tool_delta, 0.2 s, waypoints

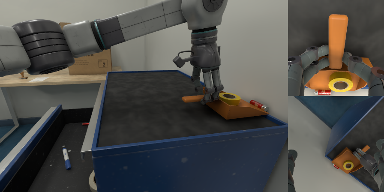R 190 -102 190, 0 100 0, -83 0 56, 126, tips 0 -75 146, 12 74 147, -12 74 147. L 176 152 390, 19 98 6, -19 -2 98, 17, tips 0 17 145, 12 -17 146, -12 -17 146. Camera 1159, 0 37 93, 100 -1 0

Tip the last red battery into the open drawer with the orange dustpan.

R500500500500500500500 L500489500500500500485t500468481i500527487m500526488
